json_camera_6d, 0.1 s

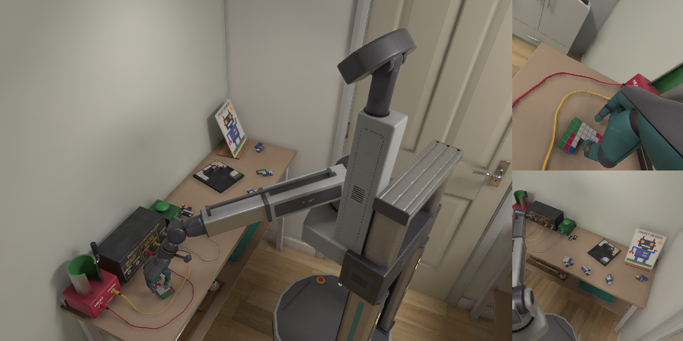R -357 428 1374, -1 78 62, -75 41 -52, 16, tips 15 23 122, 15 73 123, 6 36 87, -8 31 78, -18 33 70. Base. Camera 1227, 1 -79 -62
{"arm": {"position": [-0.357, 0.428, 1.374], "rotation": [0.659, 0.470, -0.587, -0.752, 0.405, -0.519], "gripper": 0.016, "thumb": [0.015, 0.023, 0.122], "index": [0.015, 0.073, 0.123], "middle": [0.006, 0.036, 0.087], "ring": [-0.008, 0.031, 0.078], "little": [-0.018, 0.033, 0.070]}, "base": [0.000, 0.000, 0.000]}

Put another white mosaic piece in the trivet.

{"arm": {"position": [-0.358, 0.430, 1.377], "rotation": [0.659, 0.470, -0.587, -0.752, 0.405, -0.519], "gripper": 0.017, "thumb": [0.015, 0.023, 0.122], "index": [0.015, 0.073, 0.123], "middle": [0.006, 0.036, 0.086], "ring": [-0.008, 0.031, 0.078], "little": [-0.018, 0.033, 0.070]}, "base": [0.000, 0.000, 0.000]}
